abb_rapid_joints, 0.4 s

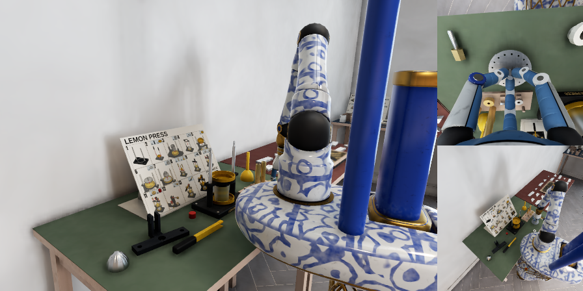R joints 83 36 14 131 -31 15 -84, 173 -319 43, 0 -1 -100, 74 67 0, 7, tips 0 -11 146, 10 6 147, -10 6 146. Torso joints 585. Base. Camera -20 778 493, 38 -89 -24, -92 -40 2
MoveAbsJ [82.8,36.0,13.5,131.1,-30.7,15.3,-84.1], vmax, fine, tool0;
g_MoveTo 7.2;
Set_thumb [0.0,-11.3,146.2];
Set_index [10.0,6.0,146.7];
Set_middle [-10.3,5.8,146.3];
Set_torso [585.4];
Set_base [0.0,0.0,0.0];

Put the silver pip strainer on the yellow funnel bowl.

MoveAbsJ [84.0,34.8,14.9,131.3,-30.0,16.6,-84.9], vmax, fine, tool0;
g_MoveTo 0.0;
Set_thumb [0.0,-0.3,141.2];
Set_index [-4.0,-3.0,138.7];
Set_middle [1.8,-1.2,139.1];
Set_base [0.1,0.1,0.0];
